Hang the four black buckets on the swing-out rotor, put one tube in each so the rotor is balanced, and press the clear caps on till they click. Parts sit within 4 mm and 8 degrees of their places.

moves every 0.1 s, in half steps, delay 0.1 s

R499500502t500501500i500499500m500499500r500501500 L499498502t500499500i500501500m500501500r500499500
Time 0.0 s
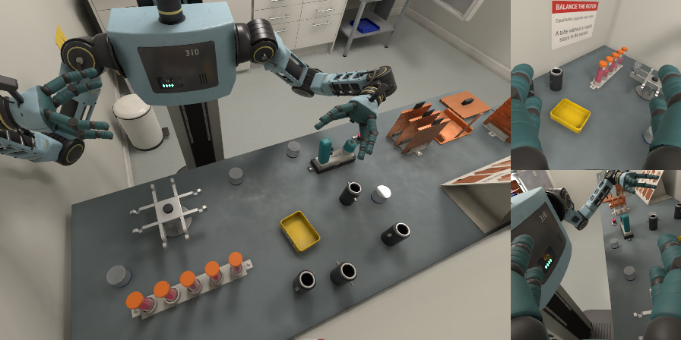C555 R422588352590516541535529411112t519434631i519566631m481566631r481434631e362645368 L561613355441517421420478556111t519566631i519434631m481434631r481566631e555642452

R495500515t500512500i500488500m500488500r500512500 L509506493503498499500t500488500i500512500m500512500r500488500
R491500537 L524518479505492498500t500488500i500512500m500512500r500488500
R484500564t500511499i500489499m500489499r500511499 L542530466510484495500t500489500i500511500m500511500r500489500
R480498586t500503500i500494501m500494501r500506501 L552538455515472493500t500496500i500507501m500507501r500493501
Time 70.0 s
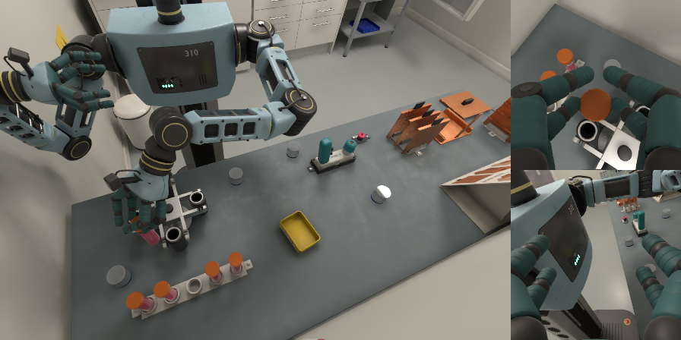C555 R417588371590515541535529411085t519449631i519551631m481551631r481449631e361650378 L440622302457571444421501562007t519514628i519491627m481478631r481522631e528604368

L420508582
L441516564502506501500
L465516539
L484510522
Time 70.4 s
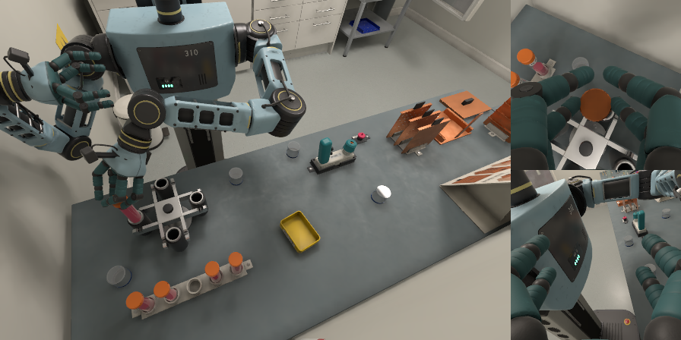C555 R417588371590515541535529411085t519449631i519551631m481551631r481449631e361650378 L426623315454571447424501565007t519514628i519491627m481478631r481522631e521604366

hold
hold
hold
hold
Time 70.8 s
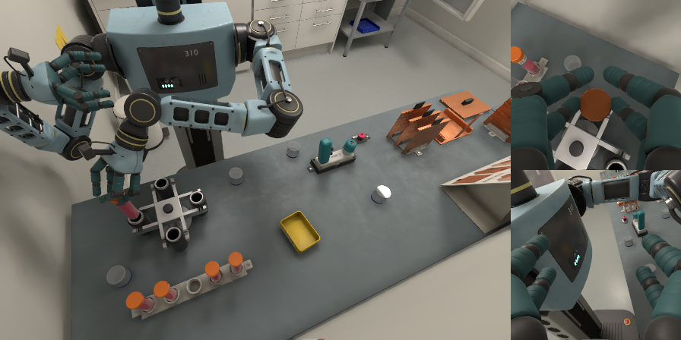C555 R417588371590516541535529411085t519449631i519551631m481551631r481449631e361650378 L423624317454571447425500566007t519514628i519491627m481478631r481522631e520604366

hold
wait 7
L501512503498502499500
L501528503
L501544503
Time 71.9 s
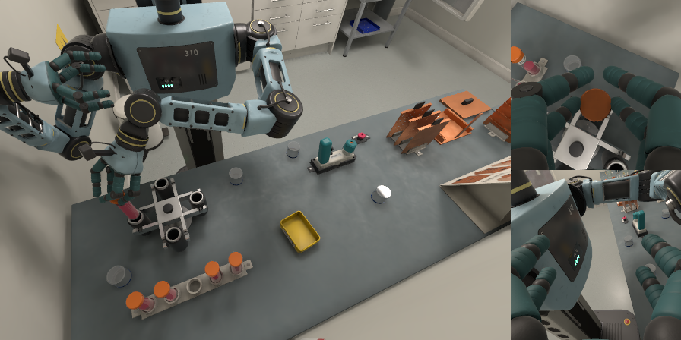C555 R417588371590515541535529411085t519449631i519551631m481551631r481449631e361650378 L423625317454571447425501566007t519514628i519491627m481478631r481522631e520605366

L503558503
L503568503
L502572505
L501568504e502544511
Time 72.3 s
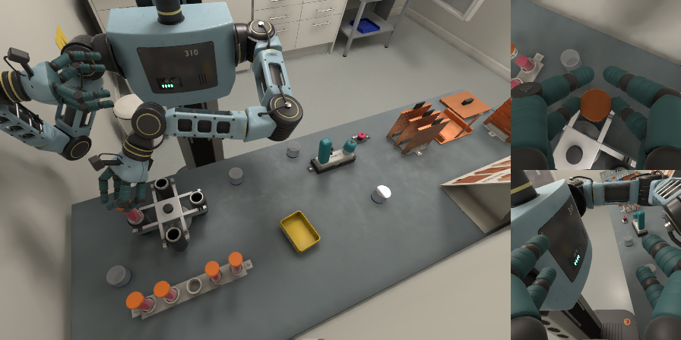C555 R417588371590515541535529411085t519449631i519551631m481551631r481449631e361650378 L424635317454571447426501567007t519514628i519491627m481478631r481522631e521609367

L501562504e500540511
L501552503e501532509
L503542503e502522507
L503526503e501514504
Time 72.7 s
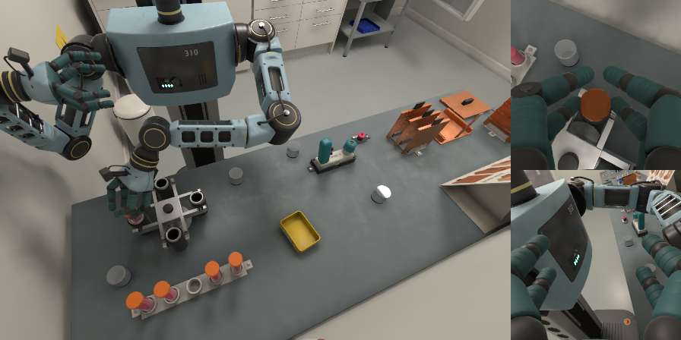C555 R417588371590515541535529411085t519449631i519551631m481551631r481449631e361650378 L423645317454571447426501567007t519514628i519491627m481478631r481522631e522616369

Le501506503
L501504503
hold
hold
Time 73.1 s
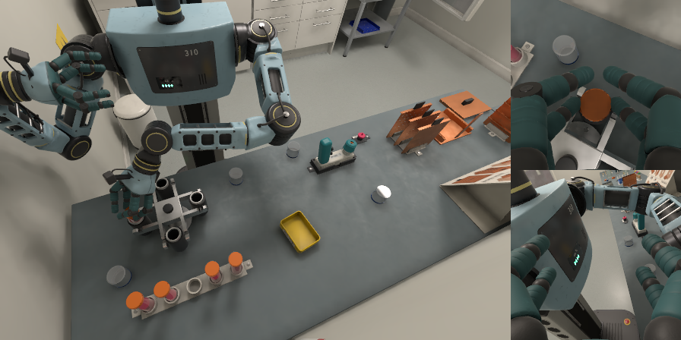C555 R417588371590515541535529411085t519449631i519551631m481551631r481449631e361650378 L423647317454571447426501567007t519514628i519491627m481478631r481522631e522616369

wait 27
Lr500483494
L501500503t500503501i500495501m500511496r500489496
Lt500510503i500487504m500501499r500499499
Lt500514503i500481504m500494500r500506500
Lt500512502m500493500r500507500
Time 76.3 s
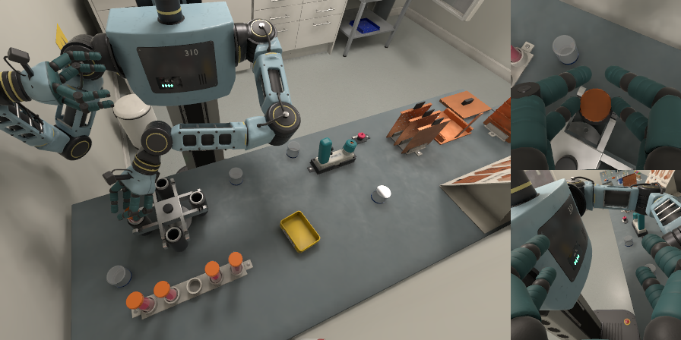C555 R417588371590515541535529411085t519449631i519551631m481551631r481449631e361650378 L423647317454571447426501567015t519518629i519486628m481477631r481523631e522616369

L501496503m500493500r500507500
L504476501m500497500r500504500
L510454497r500501500
L533444484499496502500
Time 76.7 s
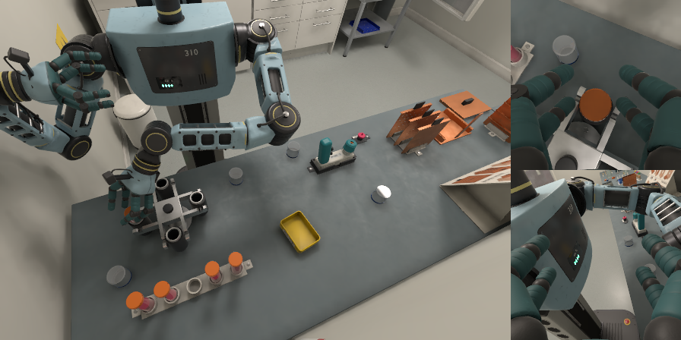C555 R417588371590515541535529411085t519449631i519551631m481551631r481449631e361650378 L424646317454571447426501567041t519529631i519471631m481470631r481530631e522615369

L558446467499492502500
L588460448500488500500
L610474435500484500500
L621490428500482500500
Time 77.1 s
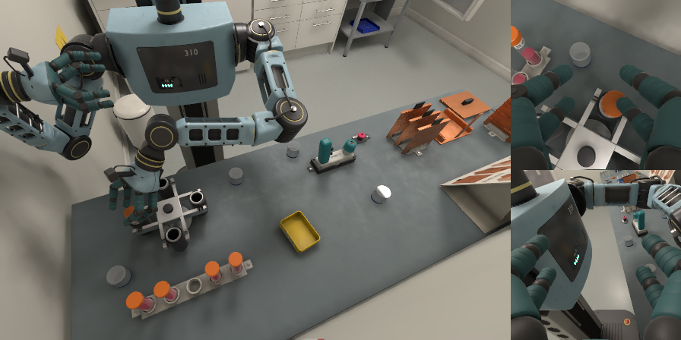C555 R417588371590515541535529411085t519449631i519551631m481551631r481449631e361650378 L433638312456571445423501563042t519529631i519471631m481470631r481530631e529612370

L623498427500482500500
L625504427500482500500
L625506427500482500500
L626510426500482500500
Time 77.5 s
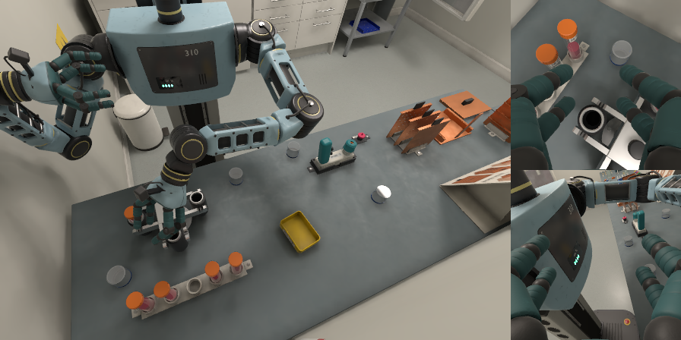C555 R417588371590515541535529411085t519449631i519551631m481551631r481449631e361650378 L453638300461571442417500556042t519529631i519471631m481470631r481530631e539611373

L626516426500482500500
L618524431498482499500
L606534440498484499500
L577544457
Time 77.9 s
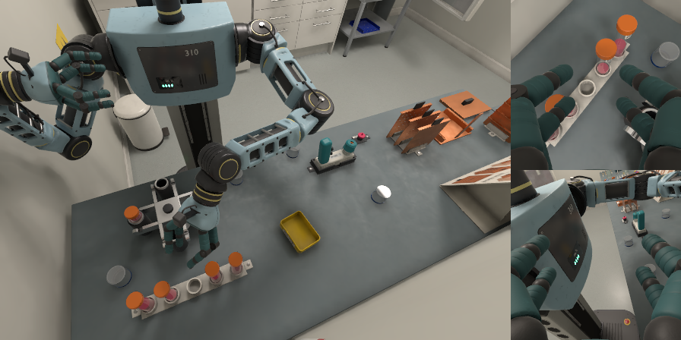C555 R417588371590515541535529411085t519449631i519551631m481551631r481449631e361650378 L470640289466571439413500549042t519529631i519471631m481470631r481530631e543611376

L547552476
L520554490
L507548498
L502534501
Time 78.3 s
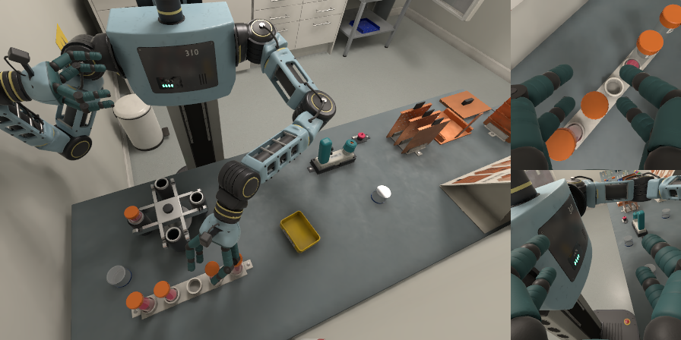C555 R417588371590516541535529411085t519449631i519551631m481551631r481449631e361650378 L480649283469571437411500545042t519529631i519471631m481470631r481530631e545615378

hold
hold
hold
hold
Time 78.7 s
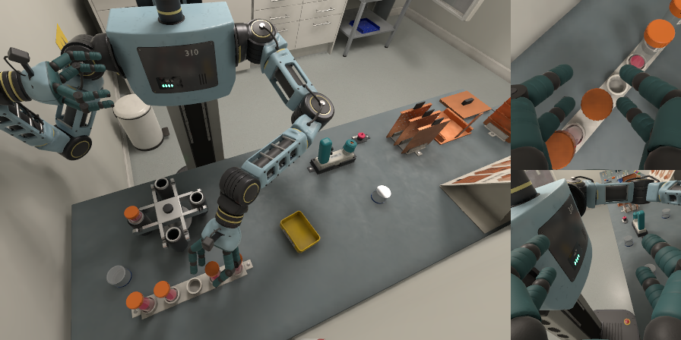C555 R417588371590516541535529411085t519449631i519551631m481551631r481449631e361650378 L480652283469571437410501545042t519529631i519471631m481470631r481530631e545616378

hold
L499500504t500488500i500511500m500512500r500488500
L499502504
Lt500488500i500512500m500512500r500488500
Lt500501499i500501499m500502499r500497499
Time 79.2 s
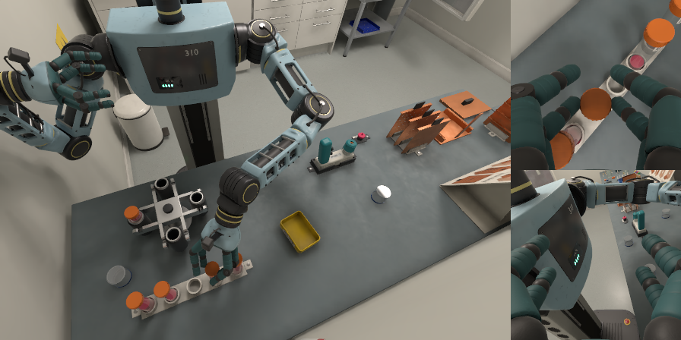C555 R417588371590516541535529411085t519449631i519551631m481551631r481449631e361650378 L480652283469571437410501545023t519519631i519480631m481477632r481523632e545616378

Lt500500499i500504498m500508497r500492497
Lt500497497i500508496m500514494r500486494
Lt500493497i500511496m500516494r500484494
L501496503t500495498i500508497
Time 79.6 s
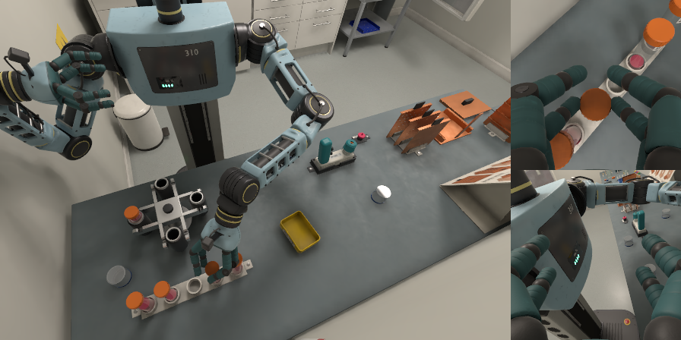C555 R417588371590515541535529411085t519449631i519551631m481551631r481449631e361650378 L480652283469571437410501545014t519516629i519486628m481477631r481523631e545616378

L501474503m500515495
L501446503i500501500
L495410509500502500500
L488386521500506500500
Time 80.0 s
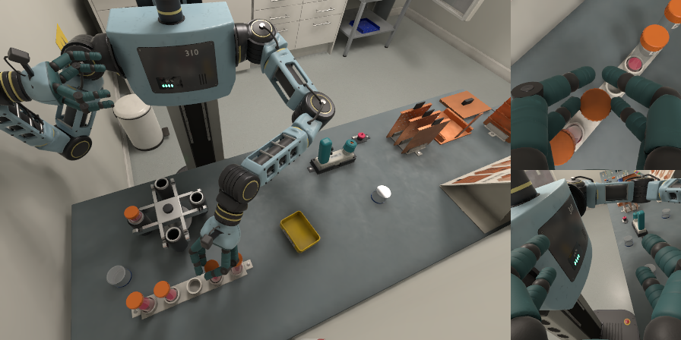C555 R417588371590515541535529411085t519449631i519551631m481551631r481449631e361650378 L480648284469571437410500545005t519513628i519492627m481477631r481522631e545615378

L471382545500512500500
L455392569500516500500
L438414593500518500500
L428438608500518500500
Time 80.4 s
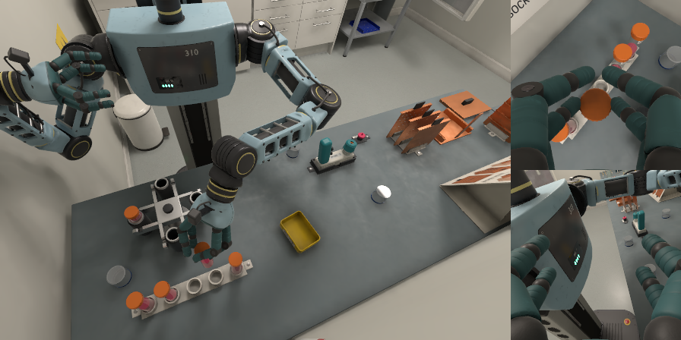C555 R417588371590515541535529411085t519449631i519551631m481551631r481449631e361650378 L473629292464571439414501551005t519513628i519491627m481477631r481522631e547606378

L420458618500518500500
L416472623500520500500
L416480625502520501500
L415484627502520501500
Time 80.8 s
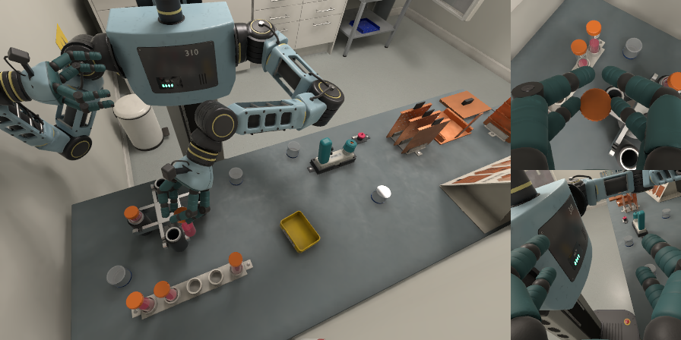C555 R417588371590515541535529411085t519449631i519551631m481551631r481449631e361650378 L462623308459571442419501558005t519513628i519491627m481477631r481522631e548605378

L415486627502520501500
L415488627502520501500
L415492627502520501500
L416498623502520501500
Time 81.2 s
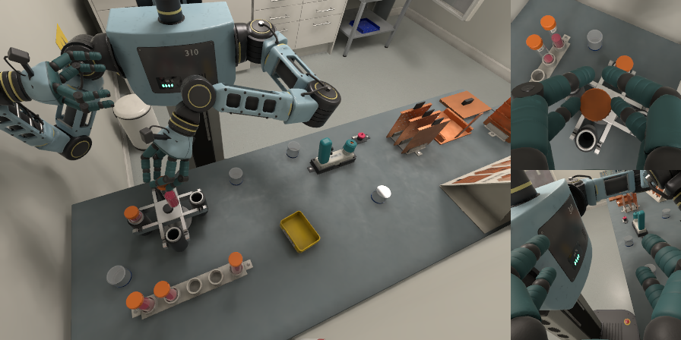C555 R417588371590515541535529411085t519449631i519551631m481551631r481449631e361650378 L448621328454571447425501566005t519513628i519491627m481477631r481522631e545604376

L429512606500516500500
L445522583500512500500
L469518553
L486512527
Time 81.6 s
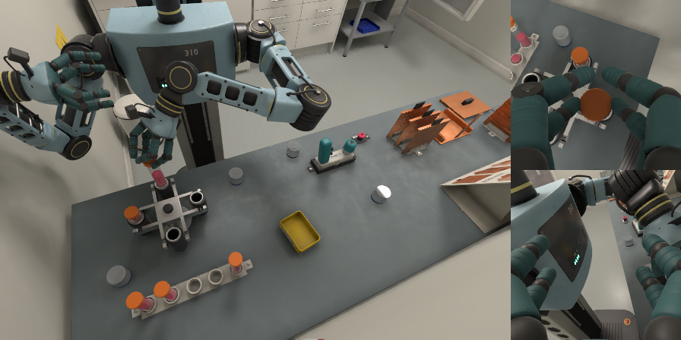C555 R417588371590515541535529411085t519449631i519551631m481551631r481449631e361650378 L436623344450571451431501572005t519513628i519491627m481477631r481522631e538604372

hold
hold
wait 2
L501498503
hold
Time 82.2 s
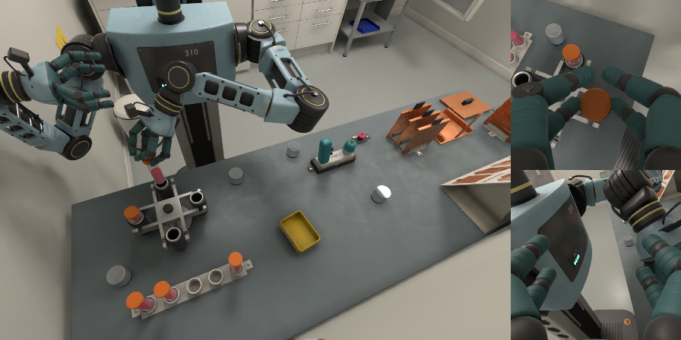C555 R417588371590515541535529411085t519449631i519551631m481551631r481449631e361650378 L435624346449571452432501573005t519513628i519491627m481477631r481522631e537605371

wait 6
L501512503
L499528502
L499546502
L501558503
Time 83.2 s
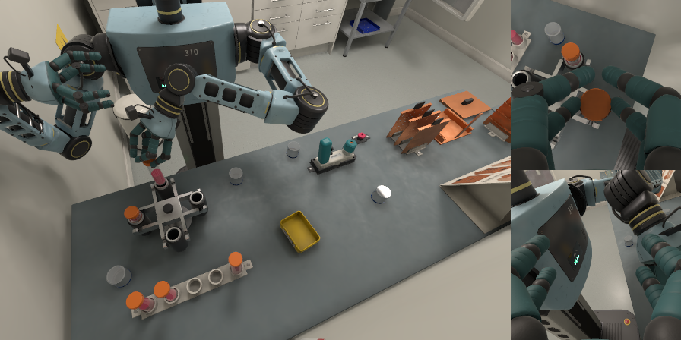C555 R417588371590515541535529411085t519449631i519551631m481551631r481449631e361650378 L435627345449571452432501573005t519513628i519491627m481477631r481522631e537606371

L501568503
L503572503
L501570503
L501562503
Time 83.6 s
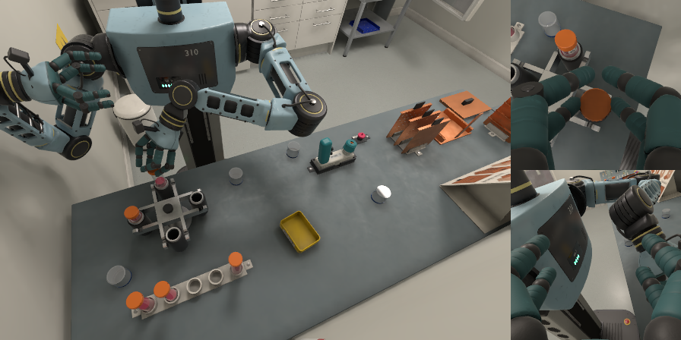C555 R417588371590516541535529411085t519449631i519551631m481551631r481449631e361650378 L435639345449571452432501573005t519513628i519491627m481477631r481522631e538612374

L501552503
L502542505
L502526505
hold
